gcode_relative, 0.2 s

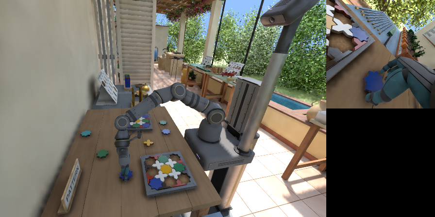R 562 175 21, 0 0 -100, 6 100 0, 39, tips 12 4 104, 12 75 105, 5 36 62. Base. Camera 555 651 561, -25 -87 -43, -97 25 7

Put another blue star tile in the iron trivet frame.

G91 G1 X0.0 Y0.0 Z-1.6 A0.0 B0.0 C0.0 S39.0
